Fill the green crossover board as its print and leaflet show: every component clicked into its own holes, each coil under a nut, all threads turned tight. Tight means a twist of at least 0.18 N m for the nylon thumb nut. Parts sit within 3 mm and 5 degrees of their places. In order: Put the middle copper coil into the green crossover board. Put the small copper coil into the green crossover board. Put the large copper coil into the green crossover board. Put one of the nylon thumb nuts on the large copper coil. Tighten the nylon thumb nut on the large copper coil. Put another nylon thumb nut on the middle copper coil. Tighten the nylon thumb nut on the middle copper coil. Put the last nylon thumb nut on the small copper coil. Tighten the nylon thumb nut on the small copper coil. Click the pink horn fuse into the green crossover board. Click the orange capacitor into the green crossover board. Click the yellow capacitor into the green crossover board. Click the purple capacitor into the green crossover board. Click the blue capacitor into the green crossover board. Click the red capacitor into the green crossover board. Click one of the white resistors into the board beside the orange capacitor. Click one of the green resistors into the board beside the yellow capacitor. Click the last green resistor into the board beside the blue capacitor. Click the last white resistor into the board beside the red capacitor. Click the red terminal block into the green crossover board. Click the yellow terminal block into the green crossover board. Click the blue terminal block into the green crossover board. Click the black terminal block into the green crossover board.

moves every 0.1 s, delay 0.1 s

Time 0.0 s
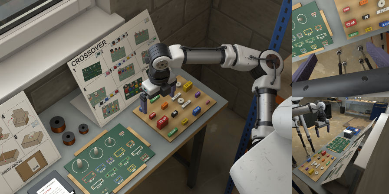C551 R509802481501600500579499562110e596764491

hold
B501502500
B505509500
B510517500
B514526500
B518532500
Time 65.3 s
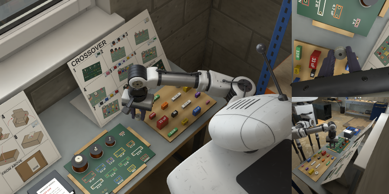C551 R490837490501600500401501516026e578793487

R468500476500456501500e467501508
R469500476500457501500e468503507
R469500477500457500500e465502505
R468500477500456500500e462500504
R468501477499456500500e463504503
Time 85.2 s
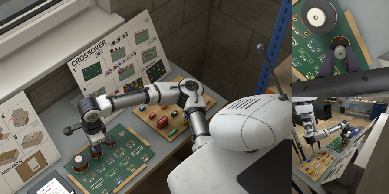C551 R452846463501600500460500592025e536802492

R499500500500557500500
R499500500501557501500
R499500500501557501500e501497500
R499500500500557500500
R499500501500557500500
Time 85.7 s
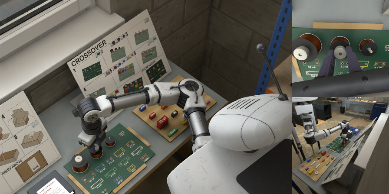C551 R452846463501600500559499580025e536801492

R499500501500557500500e499498500
R499500501501558500500
R499500501501558500500
R500500501501557500500e500498500
R500499501500557500500
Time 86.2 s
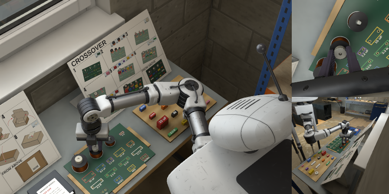C551 R452846463501600500599499488025e536801492

R500499501500557500500e500495500
R500499501501545500500
R500499501501522500500
R500499500500506500500
hold
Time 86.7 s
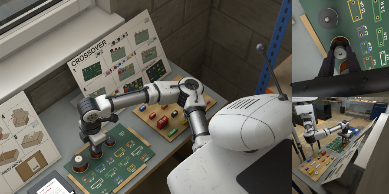C551 R452846463501600500559499420025e536800492

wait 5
R500498501500500500510
R500498501500500500507
hold
hold
hold
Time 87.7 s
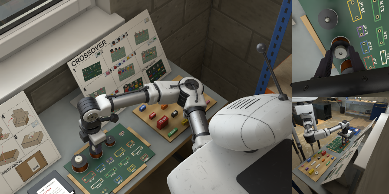C551 R452845463501600500559500419035e536799492

hold
R500501499500487500500
R500501499500465500500
R500500500500449500500e500500500
R500500500500444500500
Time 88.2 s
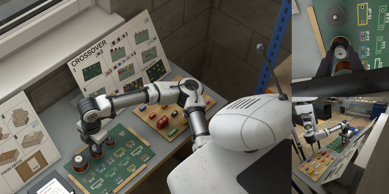C551 R452846463501600500582499443032e536800492

R501500500500443500500
R500500500500443500500e500502500
R500500500500443500500
R500500500500443500500e500499500
R500500500500443500500
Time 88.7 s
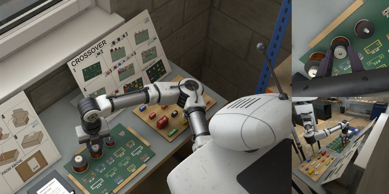C551 R452845463501600501595499532032e536801492

R500500501500443500500
R500500500500443500500e500500500
R500500500500443500500
R500500500500443499500
R500500500500443499500e499500500
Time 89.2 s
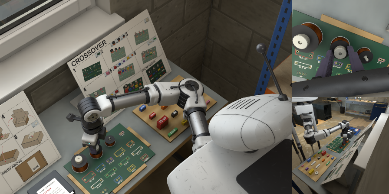C551 R452845463500600500509500600032e536801492

R500500500500443500500
R500500500500443500500e500498500
R500500500500443500500
R500500500500443500500
R500500500500443500500e500500500
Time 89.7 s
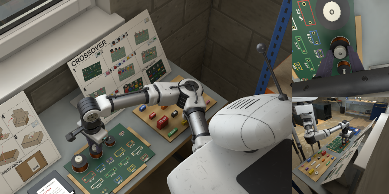C551 R452846463501600500418500558032e535802492

R500500500500444500500
R500500500500444500500
R500500500500443500500e500501500
R500500500500443500500
R500500500500443500500e500497500
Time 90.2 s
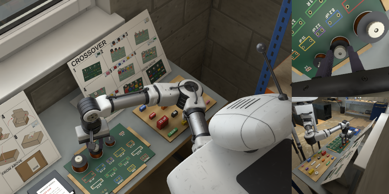C551 R452846463501600500409501458032e535802492

R500500500500443500500
R500500500500443500500
R500500500500443500500e500502500
R500500500500443500500
R500500500500455500500e500498500
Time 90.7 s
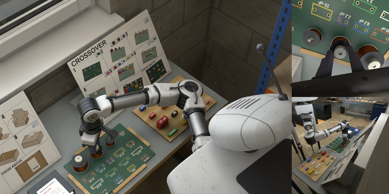C551 R452846463501600501480501402032e535803492

R500500500500478500500
R500500500500494500500
hold
R500500500500500500492
hold
hold
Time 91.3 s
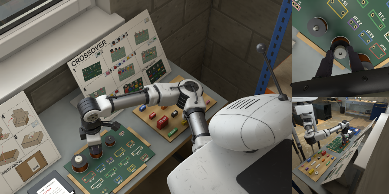C551 R452846463501600501521500402032e535802492

hold
R500500500500501500492
hold
hold
R500500500500500500492
R500500500500511500500
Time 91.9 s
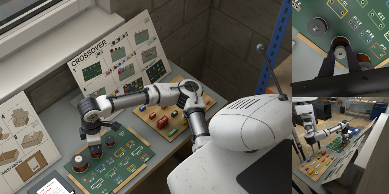C551 R452846463501600501520501402025e535802492

R500500500500532500500
R500500500500548500500e502485501
R500500500500553500500e504479501
R500500500500554500500
R500500500500554500500e501494500
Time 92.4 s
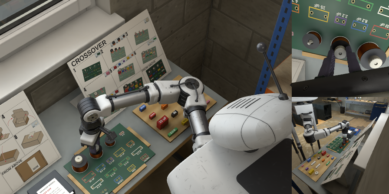C551 R452846463501600500462501408025e536798492

R500500500500553500500
R500499500500553500500e501494500
R500499500500554500500
R500499500500554500500
R500499500500554500500e501495500
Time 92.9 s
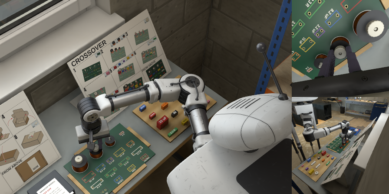C551 R452846463501600500402501481025e536796492

R500499500500554500500
R500499500500553500500
R500499500500553500500e501495500
R500499500500554500500
R499499500500554500500
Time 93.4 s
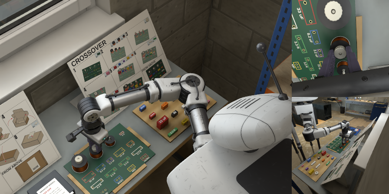C551 R452846463501600500430501571025e537794492

R499499500500554500500e501495500
R499499500501554500500
R499499500501553500500e501492500
R499499500500553500500
R499499500500554501500e500492499
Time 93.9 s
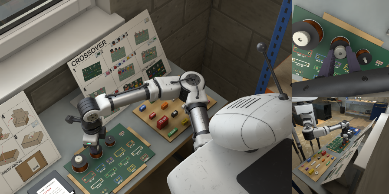C551 R452846463501600500521500598025e537791492

R499499500500554501500
R499499500500553500500
R499499501500553500500e499493499
R499499501501554501500
R499499501501555501500e501491499
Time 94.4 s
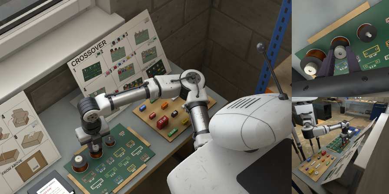C551 R452846463501600500593499538025e537788491

R499499500500555500500
R499499500500555500500e500491499
R499499500500543501500
R499499500500522501500
hold
